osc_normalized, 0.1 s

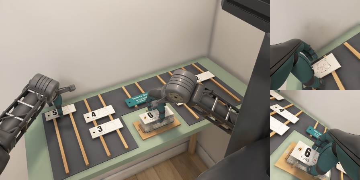R 513 -24 881, 1 3 -100, 99 11 1, 48, tips 15 15 125, 24 78 126, 6 78 126, -10 41 64. L 704 320 854, 2 0 -100, -99 -12 -2, 61, tips 15 -9 124, 24 -84 126, 6 -85 125, -10 -40 66. Base. Camera -22 193 1469, 75 -20 -63, -31 -95 -6

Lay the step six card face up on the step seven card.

[-0.002, 0.000, -0.027, 0.000, 0.000, 0.000, 0.09, 0.000, 0.000, 0.000, 0.000, 0.000, 0.000, 0.000, 0.000, 0.000, 0.000, 0.000, 0.000, 0.000, -0.001, -0.018, 0.000, 0.000, 0.000, -0.28, 0.000, 0.000, 0.000, 0.000, 0.000, 0.000, 0.000, 0.000, 0.000, 0.000, 0.000, 0.000, 0.000, 0.000, 0.000]
